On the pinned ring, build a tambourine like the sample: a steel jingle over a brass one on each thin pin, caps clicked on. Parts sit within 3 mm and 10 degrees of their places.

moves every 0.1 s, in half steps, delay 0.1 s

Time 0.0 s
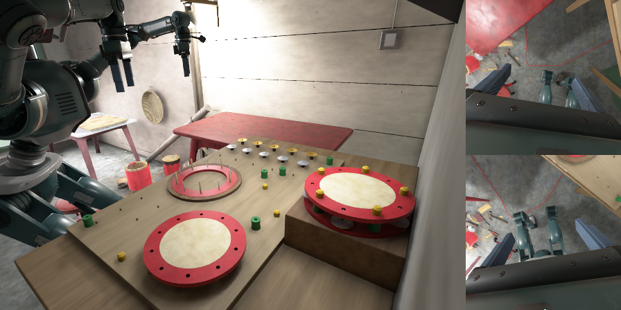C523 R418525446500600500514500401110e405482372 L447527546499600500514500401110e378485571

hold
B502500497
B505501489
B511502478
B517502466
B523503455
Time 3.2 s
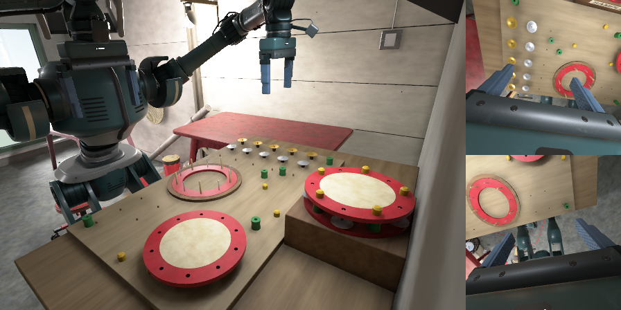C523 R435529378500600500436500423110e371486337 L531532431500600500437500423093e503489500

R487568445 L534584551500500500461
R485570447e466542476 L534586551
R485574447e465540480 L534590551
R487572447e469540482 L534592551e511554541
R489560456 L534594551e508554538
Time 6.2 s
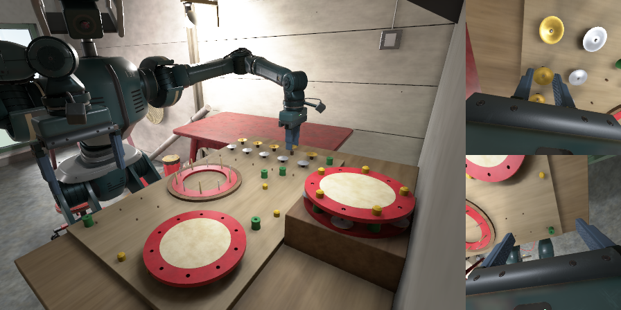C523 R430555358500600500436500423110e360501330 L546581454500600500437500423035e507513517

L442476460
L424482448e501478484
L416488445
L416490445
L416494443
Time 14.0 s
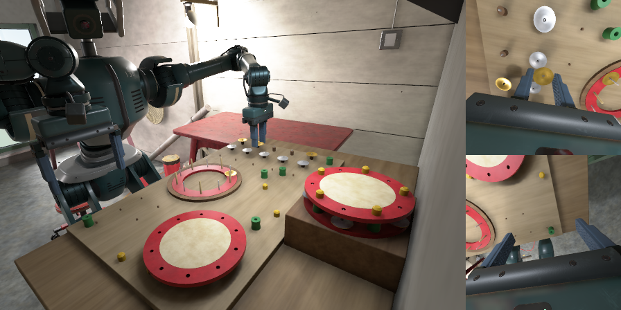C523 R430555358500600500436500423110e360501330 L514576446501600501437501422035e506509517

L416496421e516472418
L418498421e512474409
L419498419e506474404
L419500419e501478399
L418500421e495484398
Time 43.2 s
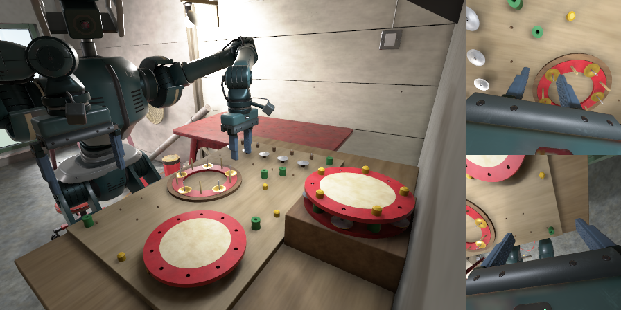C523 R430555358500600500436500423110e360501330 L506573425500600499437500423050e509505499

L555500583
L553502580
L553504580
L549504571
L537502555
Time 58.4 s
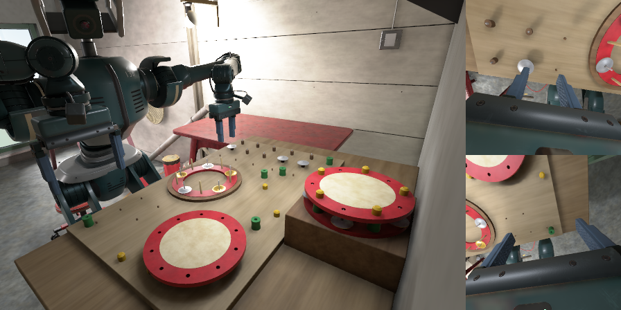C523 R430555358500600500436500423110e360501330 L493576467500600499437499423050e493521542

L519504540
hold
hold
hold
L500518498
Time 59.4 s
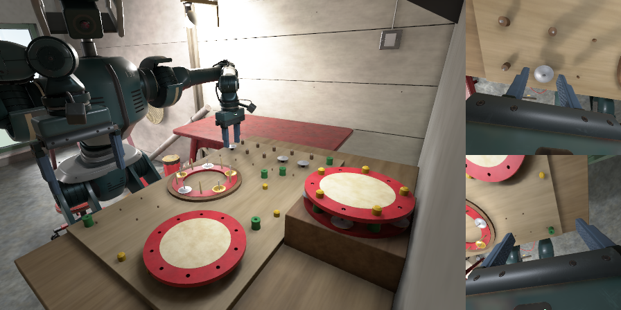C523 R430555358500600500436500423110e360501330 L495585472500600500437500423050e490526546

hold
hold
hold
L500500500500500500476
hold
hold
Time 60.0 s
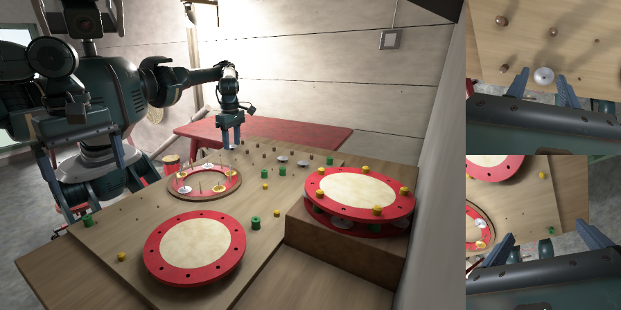C523 R430555358500600500436500423110e360501330 L495586472500600500437500423043e490526546

hold
hold
hold
L500490500
L500474500
L493464491
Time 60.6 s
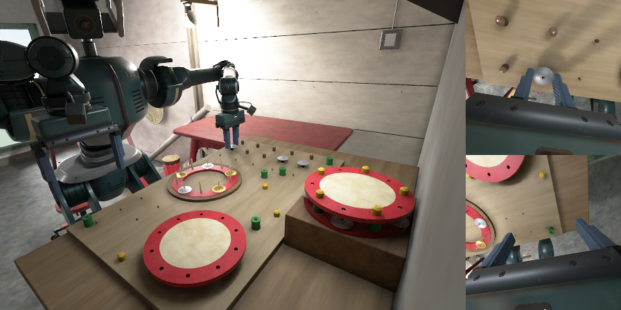C523 R430555358500600500436500423110e360501330 L495585472500600500437500423035e490526547

L480466472
L466472451
L453478433
L445484421e558434400
L439490416
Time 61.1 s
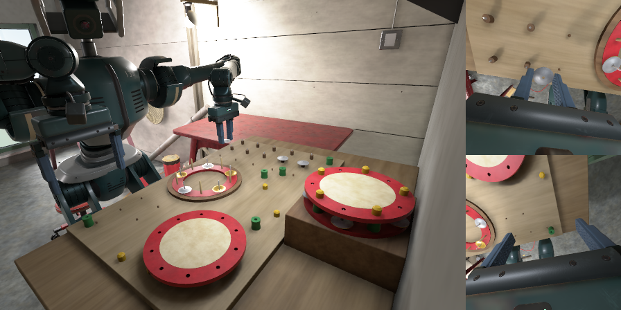C523 R430555358500600500436500423110e360501330 L487577460500600501437501423035e501514531

L439492416
L439496418
L441498417e522460374
L441500417e510464374
L441502417e499472374
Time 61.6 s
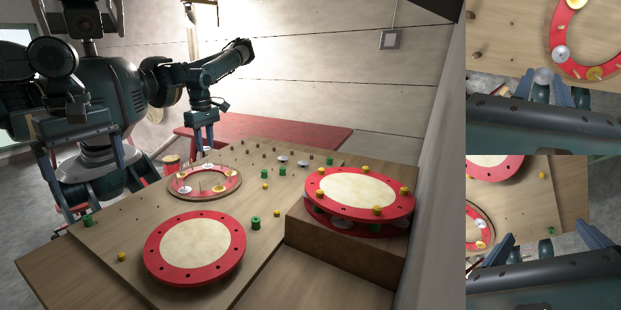C523 R430555358500600500436500423110e360501330 L471575439501600501437501423035e509502497

L441502417e491482379
L448502424e487490396
L459502442500500502500e485496422
L476502463e488494453
L491502484e495498481
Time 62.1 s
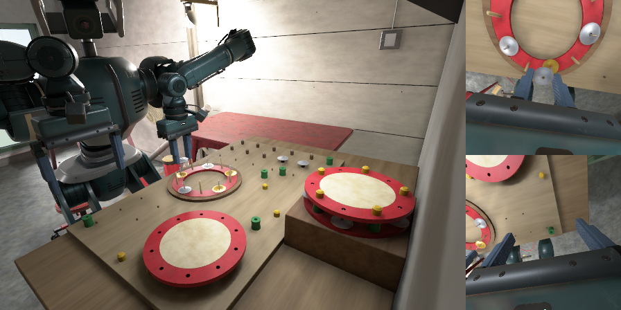C523 R430555358500600500436500423110e360501330 L458576420500600501437501423035e505499473

Le500502498
hold
hold
hold
L500514500
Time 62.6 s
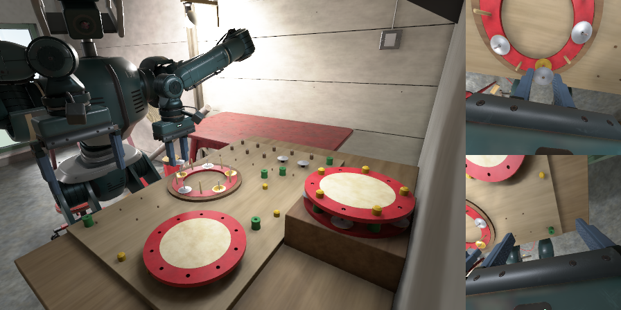C523 R430555358500600500436500423110e360501330 L457576419500600500437500423035e505499472

L500526498
L500528498
L500522498
L500522500
L500524500
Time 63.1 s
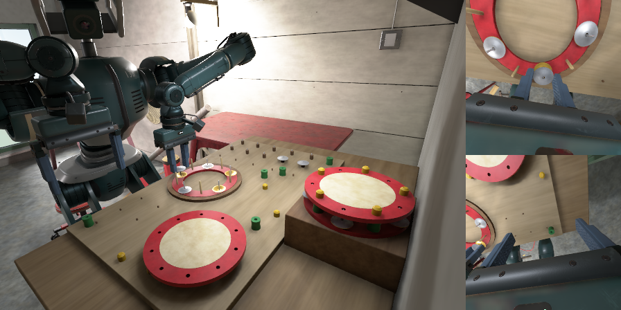C523 R430555358500600500436500423110e360501330 L458583419500600501437500423035e506502470

L500522500
L500516500
L500508500
hold
hold
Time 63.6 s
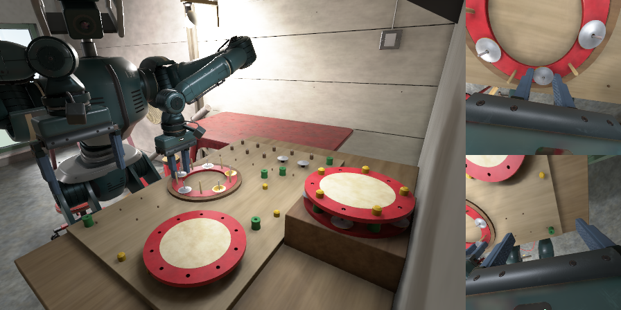C523 R430555358500600500436500423110e360501330 L458586419500600500437500423035e506504469

hold
hold
L500500500500500500510
L500500500500500500509
hold
hold
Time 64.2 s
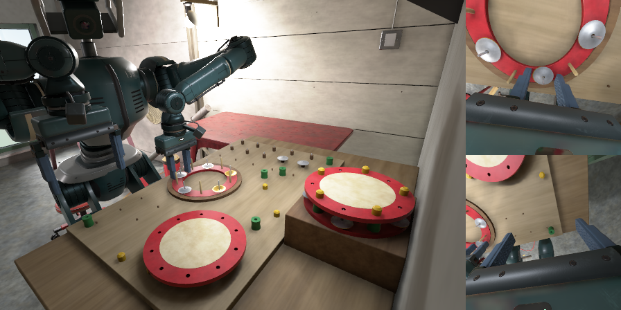C523 R430555358500600500436500423110e360501330 L458586419500600500437500423044e506504469

L500498500
L500484500
L502468500
L504454503
L510452504500500500506
L533466508e505482541
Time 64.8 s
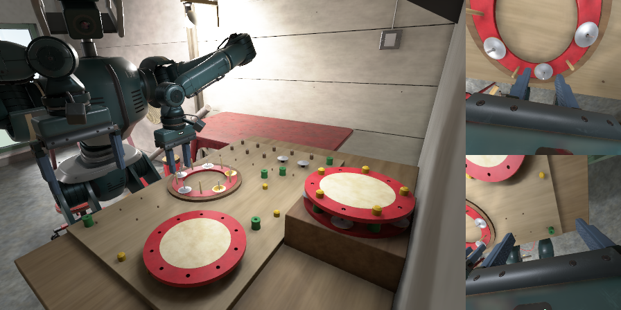C523 R430555358500600500436500423110e360501330 L458577419500600500437500423048e506501473

L560484514
L583492523
L597494527
L603496528
L603498528e504516572
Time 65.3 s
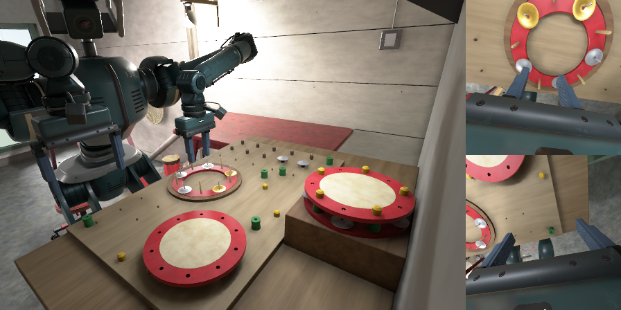C523 R430555358500600500436500423110e360501330 L477575424499600500437500423050e509503492

L603500528e499512563
L603500528498500498500
L603500528
L603502528
L603504526
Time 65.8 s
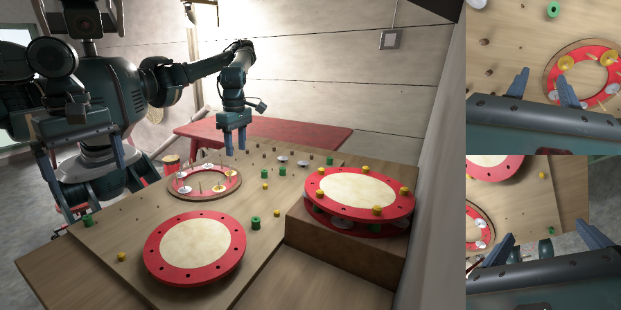C523 R430555358500600500436500423110e360501330 L505575432500600500437499423050e509508507

L603504526
L603504528
L599504527e499502506
L581504522e500500498
L558502514
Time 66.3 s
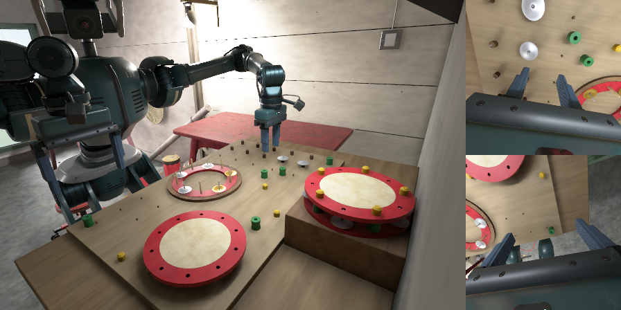C523 R430555358500600500436500423110e360501330 L531576439499600500437499423050e509511510

L531502507
hold
hold
hold
L500500500
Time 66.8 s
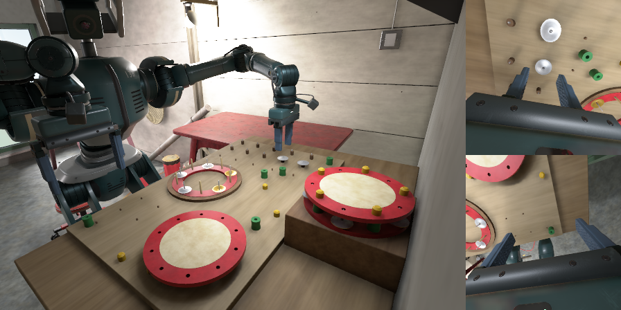C523 R430555358500600500436500423110e360501330 L537576441500600500437500423050e509511509

L500502500
L500518500
L500534502
L500542502
L500540500
L500528500
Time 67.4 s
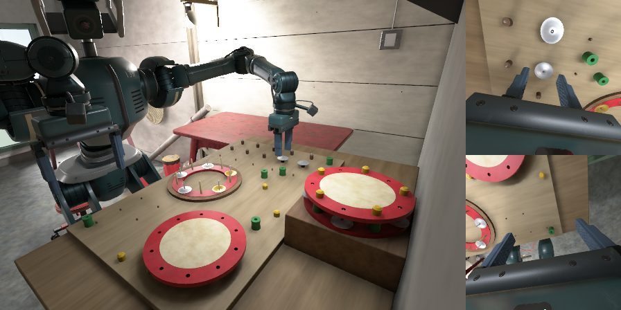C523 R430555358500600500436500423110e360501330 L537583441500600500437500423050e510514509

L500516500
L500506500
hold
hold
L500500500500500500476
hold
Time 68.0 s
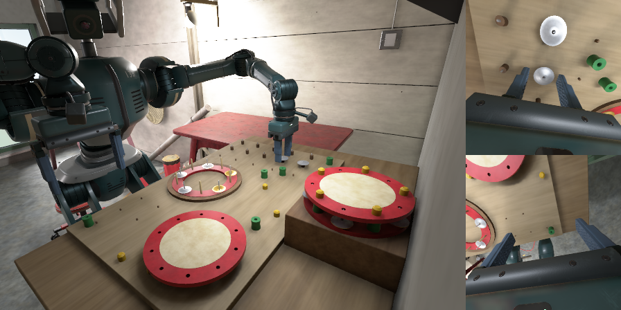C523 R430555358500600500436500423110e360501330 L537586441500600500437500423050e510515509

hold
hold
hold
hold
L500492500
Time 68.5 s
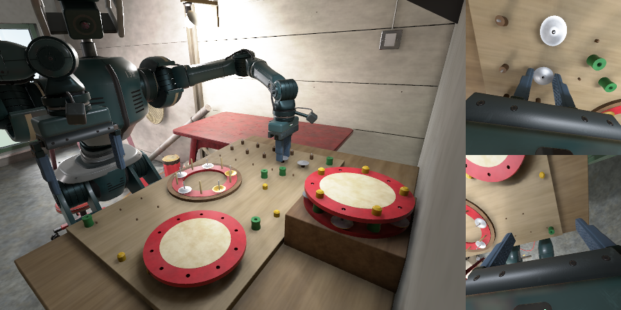C523 R430555358500600500436500423110e360501330 L537586441500600500437500423035e510515509

L500476500
L489464494
L472462485
L446468472
L420474460e499476480
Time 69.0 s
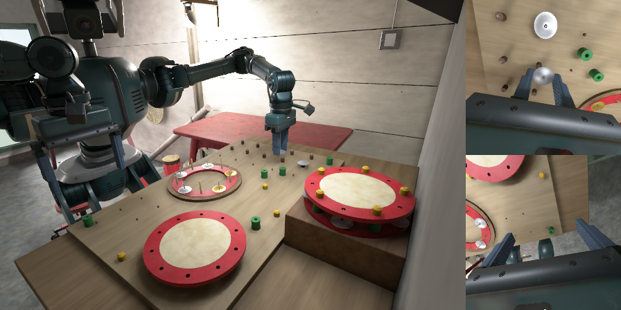C523 R430555358500600500436500423110e360501330 L531578438500600500437500423035e509512509

L405482451
L400488446
L400496446
L399500448
L411502454e500482443
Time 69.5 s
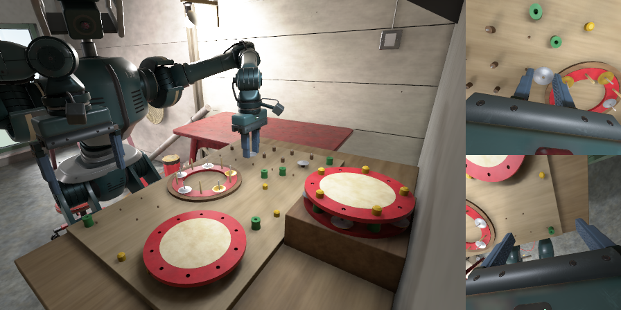C523 R430555358500600500436500423110e360501330 L505576424501600500437500422035e510507497

L431502466
L457502478
L481502491
hold
hold
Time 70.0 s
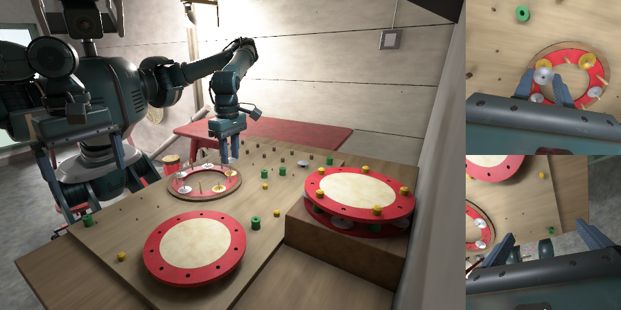C523 R430555358500600500436500423110e360501330 L495576419500600500437500423035e510505490

hold
L500516500
L500530500
L500530500
L500520500
L500522500
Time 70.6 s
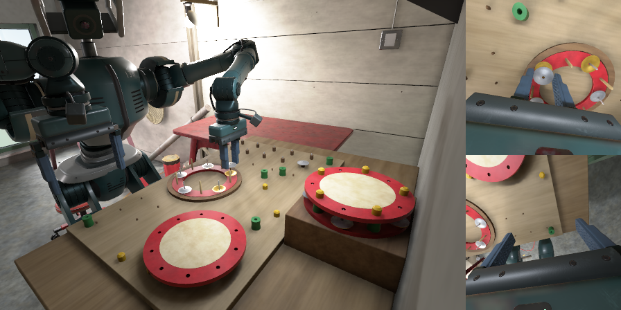C523 R430555358500600500436500423110e360501330 L495581419500600500437500423035e510508490

L500524500
L500522500
L500516500
L502510500
hold
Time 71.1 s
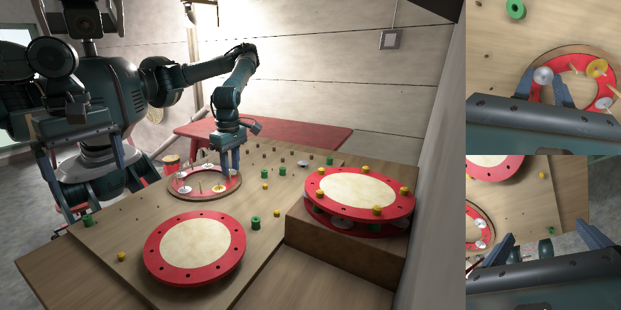C523 R430555358500600500436500423110e360501330 L495586419500600500437500423035e511510489

L500500500
hold
L500500500500500500510
L500500500500500500509
hold
hold
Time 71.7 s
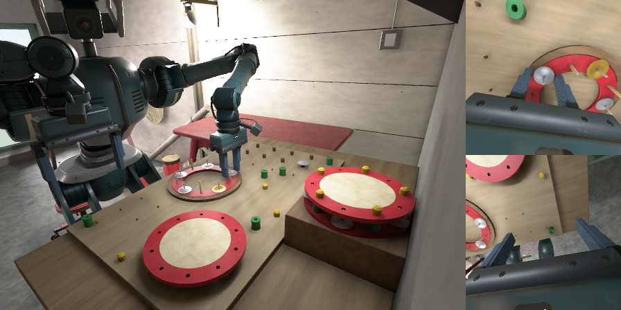C523 R430555358500600500436500423110e360501330 L495586419500600500437500423044e511510489

L500498500
L500484500
L500466500
L502454500
L510452502502500500506e494476509
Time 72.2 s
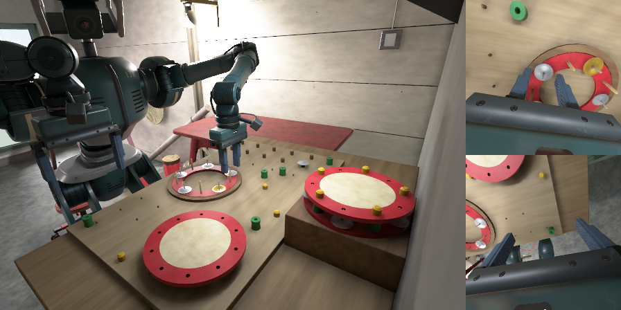C523 R430555358500600500436500423110e360501330 L495580419500600500437500423044e510508490

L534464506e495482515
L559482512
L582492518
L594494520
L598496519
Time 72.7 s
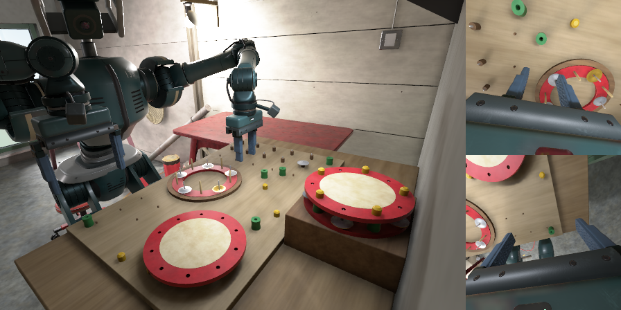C523 R430555358500600500436500423110e360501330 L511575422500600500437500423050e510507496

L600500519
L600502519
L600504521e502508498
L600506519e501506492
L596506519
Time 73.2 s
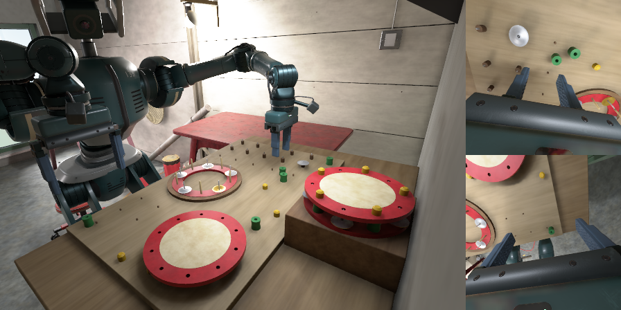C523 R430555358500600500436500423110e360501330 L538575428499600500437500423050e511510496

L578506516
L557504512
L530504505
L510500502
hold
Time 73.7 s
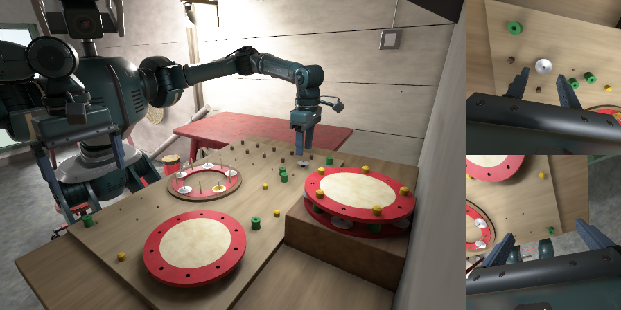C523 R430555358500600500436500423110e360501330 L551576430499600500437500423050e512513493

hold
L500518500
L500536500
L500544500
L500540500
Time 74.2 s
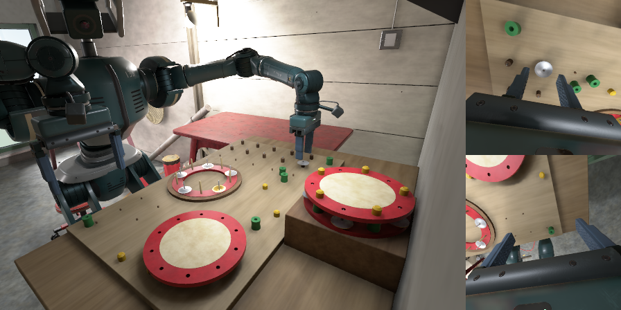C523 R430555358500600500436500423110e360501330 L551582430500600501437500423050e512515493

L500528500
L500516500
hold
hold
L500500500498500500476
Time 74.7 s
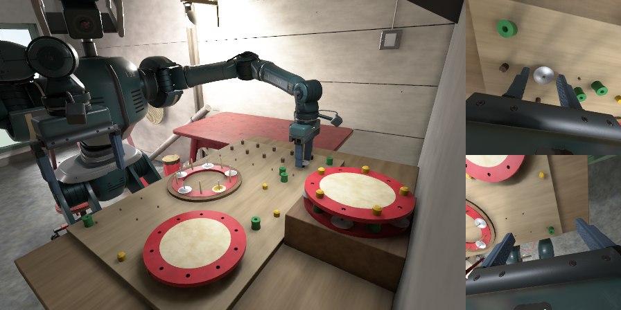C523 R430555358500600500436500423110e360501330 L551586430500600501437500423050e512517493

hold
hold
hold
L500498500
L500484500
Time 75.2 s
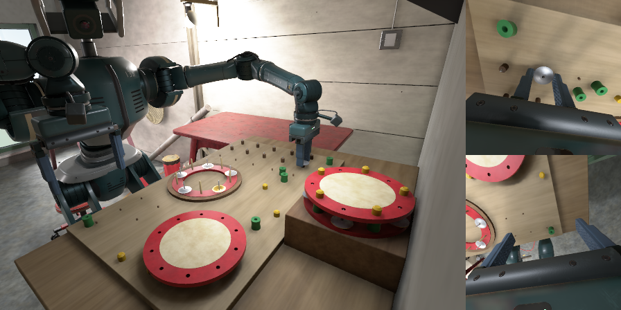C523 R430555358500600500436500423110e360501330 L551586430500600500437500423035e512517493

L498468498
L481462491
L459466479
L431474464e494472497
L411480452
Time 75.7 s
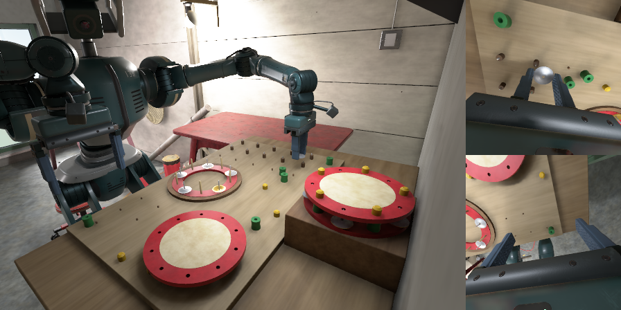C523 R430555358500600500436500423110e360501330 L543578426500600500437500422035e511512493

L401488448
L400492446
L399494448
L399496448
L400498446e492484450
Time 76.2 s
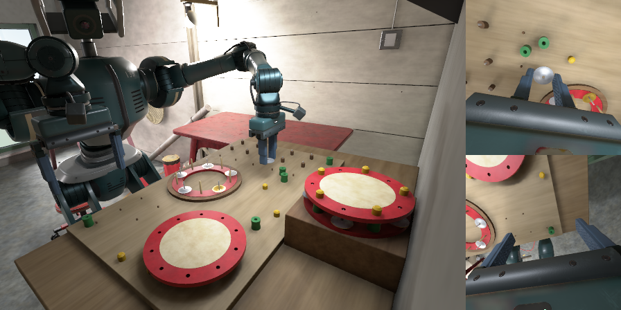C523 R430555358500600500436500423110e360501330 L516575412501600500437500422035e510508486

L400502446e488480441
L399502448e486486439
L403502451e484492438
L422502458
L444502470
